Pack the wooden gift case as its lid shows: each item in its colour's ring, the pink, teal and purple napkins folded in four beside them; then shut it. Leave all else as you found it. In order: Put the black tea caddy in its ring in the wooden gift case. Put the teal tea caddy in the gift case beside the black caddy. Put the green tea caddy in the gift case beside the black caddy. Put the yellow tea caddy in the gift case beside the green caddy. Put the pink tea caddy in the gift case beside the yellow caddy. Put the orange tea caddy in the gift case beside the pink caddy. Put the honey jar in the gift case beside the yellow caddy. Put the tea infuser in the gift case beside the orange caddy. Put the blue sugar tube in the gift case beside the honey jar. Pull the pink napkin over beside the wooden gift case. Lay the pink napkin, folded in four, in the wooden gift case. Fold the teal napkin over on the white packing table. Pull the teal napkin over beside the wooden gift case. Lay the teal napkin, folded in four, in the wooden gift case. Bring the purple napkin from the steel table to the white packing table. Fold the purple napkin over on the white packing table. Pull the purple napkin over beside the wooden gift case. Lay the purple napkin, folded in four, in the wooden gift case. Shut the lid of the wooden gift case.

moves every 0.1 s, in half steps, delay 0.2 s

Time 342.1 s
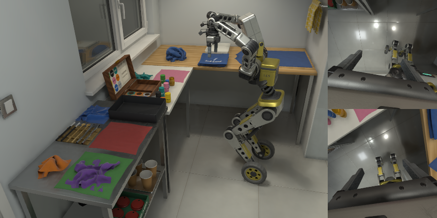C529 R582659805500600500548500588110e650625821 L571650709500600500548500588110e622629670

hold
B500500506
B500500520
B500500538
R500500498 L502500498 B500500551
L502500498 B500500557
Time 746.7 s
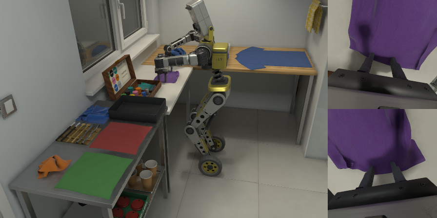C529 R496740875499600498404500527046e558666908 L481740815500600500597500474047e481672744

R503502512
R502502508502498500500
hold
L500506498500500500503
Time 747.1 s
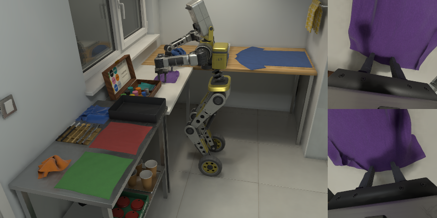C529 R496740877500600499404500527046e559666909 L481740815500600500597500474044e481672744

hold
hold
L500506498500500500497
hold
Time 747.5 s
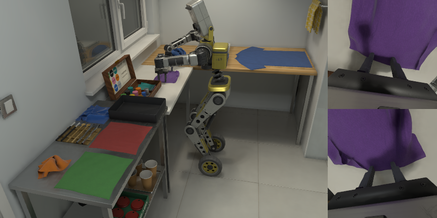C529 R497740877500600500403500526046e559666909 L481740815500600500597500474047e481672744

hold
R500494500
R502486498
R502486483
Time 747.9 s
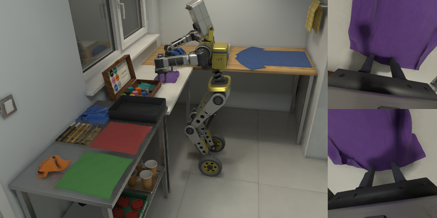C529 R497739877500600500403500526046e559666909 L481740815500600500597500474044e481672744

R506494470498502500500 L500506498500498500503
R511498457496500499500
R513498448496500501500
R512500450496500501500 L500506498500500500497
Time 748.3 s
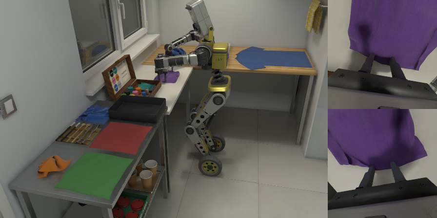C529 R498737873500600499404500527046e558666909 L481740815500600500597500475047e481672744

R510502459
R507504474
R503510485
R500514492
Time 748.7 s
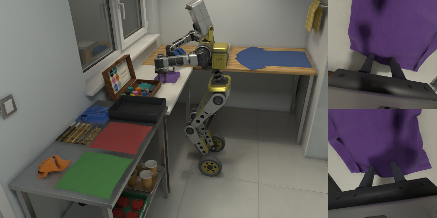C529 R501737863499600497404500526046e556667908 L481740815500600500597500474044e481672744

R501512496
L500506498498500500503
R501502504
R502502510
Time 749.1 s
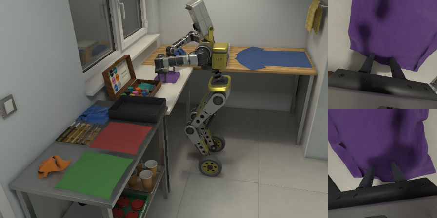C529 R501740861499600497404500526046e555667907 L481740815500600500597500474044e481672744

R505502513 L500506498500500500497
R506502517
R506502519
R507502521
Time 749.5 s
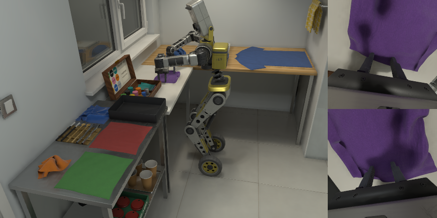C529 R502740863499600497403500526046e558667908 L481740815500600500597500474044e481672744

R507502523502500500500
R507502525
R507502523
R507502523 L498506498500500500503
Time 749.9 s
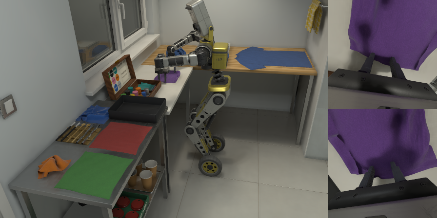C529 R503740868499600497403500526046e562667909 L481740815500600500597500474044e481672744

R505502521
R504502518502500500500
R503502516 L500506498500500500497
R503502512
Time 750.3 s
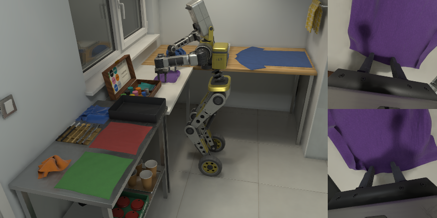C529 R505739872499600498404500526046e565667910 L481740815500600500597500474047e481672744

R502502508
hold
hold
hold
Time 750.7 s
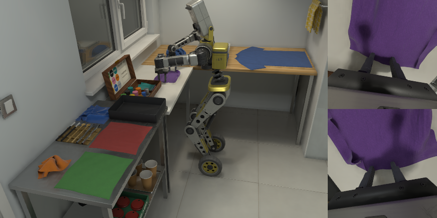C529 R505740875499600498403500526046e566667911 L481740815500600500597500474044e481672744

hold
L500506498498500500503
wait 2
L500506498500498500497
hold
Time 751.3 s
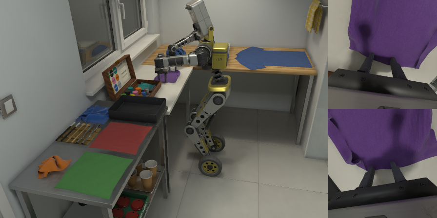C529 R505740875499600498403500526046e566667911 L481740815500600500597500474047e481672744

R500504502 L500508498
hold
R498506502 L498510498
R498506502500500500490 L498510498500500500492
hold
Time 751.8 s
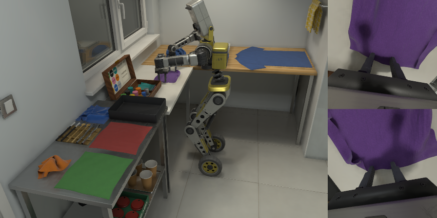C529 R505740875499600498403500526046e566667911 L481740815500600500597500475044e481672744

L499510496
hold
R500506502500500500490 L497508497498500500490
R500506502500500500490 L497510497498500500490
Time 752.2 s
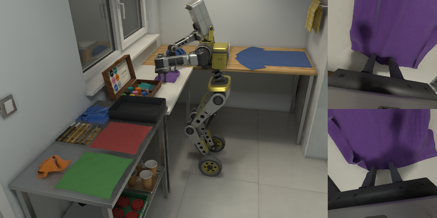C529 R505740875499600498403500526036e566667911 L481740815500600500597500475036e481672744

R500506502500500498490 L497510497500500500490
R500506502500500498490 L497510497500500500490
R500506502502500500493 L499510496498500500493
hold
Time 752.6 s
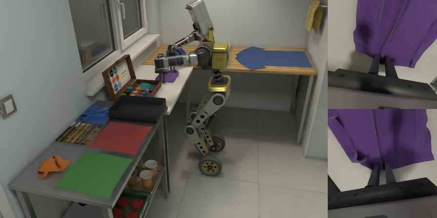C529 R505740875500600498403500526016e566667911 L481740815500600501597500474016e481672744

R500506502500500500495 L499510496498500500495
L497510497498500498495
hold
R500508502
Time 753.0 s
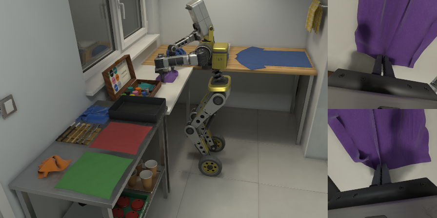C529 R505740875499600498403499526002e566667911 L481740815500600500597500474006e481672744

hold
hold
R500506502
hold
hold
hold
R500508502
hold
hold
R500506502
hold
hold
hold
R500508502
hold
hold
R500506502
hold
hold
R500508502
hold
hold
R500506502
hold
hold
R500508502
hold
hold
R500506502
hold
hold
R500508502
hold
hold
R500506502
hold
hold
R500508502
hold
hold
R500506502
hold
hold
R500508502
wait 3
R500506502
hold
hold
R500504502502500498500 L499508496
R500502502 L499504496
R502498502502500498500 L499500496500500500500
R502492502503500497500 L499494496
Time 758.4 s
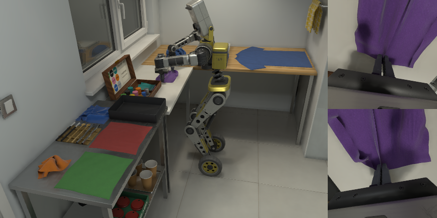C529 R505740875500600499403500526002e565667911 L481740815500600500597500474006e481672744

R498484502 L499486496500498500490
R496476501 L501478496
R496468499 L501466494
R495458497 L500456492
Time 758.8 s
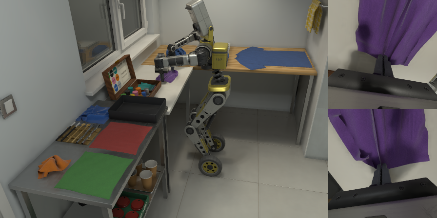C529 R505737875501600500403501526002e565666911 L481738815500600500597500475002e481671743

R491450496 L500450492
R491444496 L500446490
R489440496 L498440490
R489440494 L500438490
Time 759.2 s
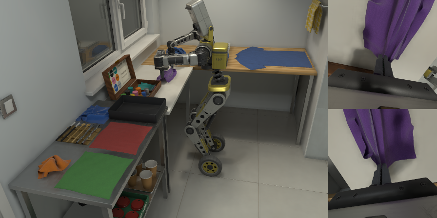C529 R503727874501600500403501526002e564663910 L482728813500600500597500475002e480666741

R489438494 L500438490
R489438494 L502440489
R489444494 L502442491e501464496
R489448496e487480495 L500446492
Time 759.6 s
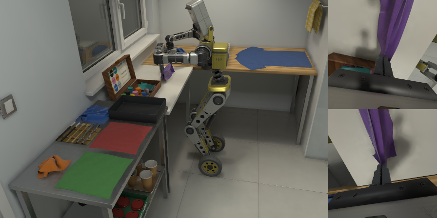C529 R501713873501600500403501526002e562659910 L482714811500600500597500475002e480659739

R491454496e491478496 L498454492
R493462495 L499462494
R496474499 L499474496
R496484501 L499484496
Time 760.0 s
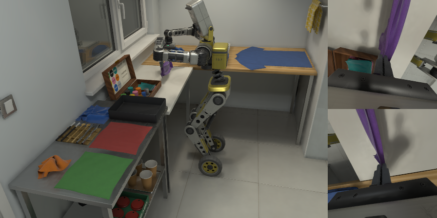C529 R499702871501600500403501526002e559655909 L482702810500600500597500475002e480653738

R498494500 L502492498
R500498500
hold
hold
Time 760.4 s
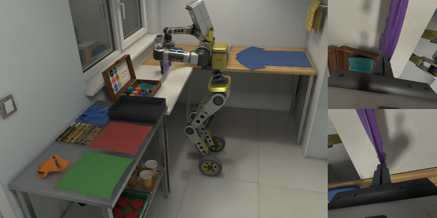C529 R498699871501600500403501526002e559654908 L482699809500600500597500475002e480652737

hold
hold
hold
hold
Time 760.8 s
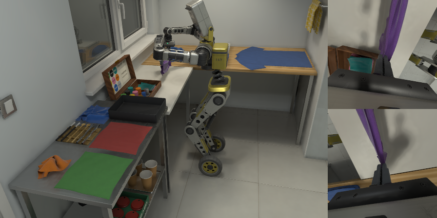C529 R498699871501600500403501526002e559654908 L482699809500600500597500475002e480652737

hold
hold
hold
hold
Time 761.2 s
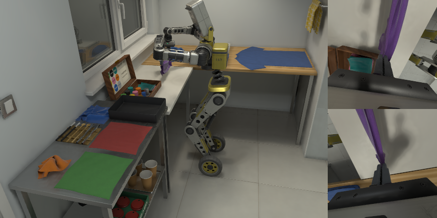C529 R498699871501600500403501526002e559654908 L482699809500600500597500475002e480652737

hold
hold
hold
hold
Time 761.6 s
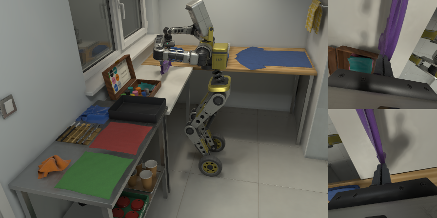C529 R498699871501600500403501526002e559654908 L482699809500600500597500475002e480652737

hold
hold
R514502491 L512502491
R529502481500500502500 L527504484
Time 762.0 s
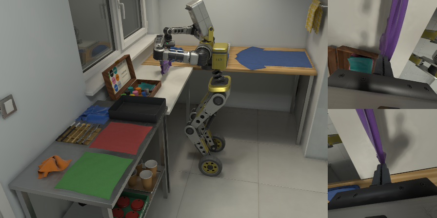C529 R498699871501600500403501526002e559654908 L482699809500600500597500475002e480652737

R535502480 L535502482
R535502480 L537502484
R535502480 L535502482
R535502480 L535502482
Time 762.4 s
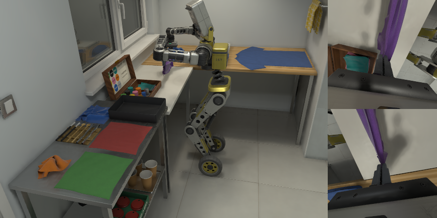C529 R505700867500600500403500526002e562655910 L489700806500600500597500475002e480653734

R534502478 L535502484
R534502478 L535502484e501494494
R535502480 L535502482e500494492
R531500481 L533500485e501494494
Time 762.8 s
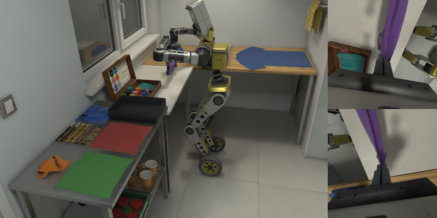C529 R513700862500600500403500526002e566655910 L497700802500600500597500475002e480652732

R518500488 L521500491
L505500497
hold
hold
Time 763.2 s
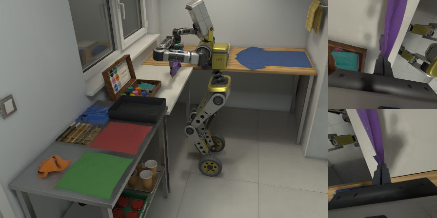C529 R517700860500600500403500526002e567655911 L501700800500600500597500475002e480652731

hold
hold
hold
hold
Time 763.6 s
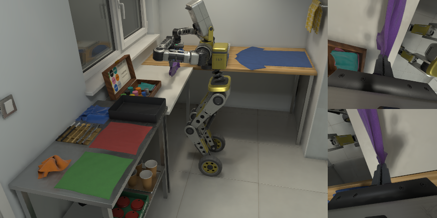C529 R517700860500600500403500526002e567655911 L501700800500600500597500475002e480652731

hold
hold
hold
hold
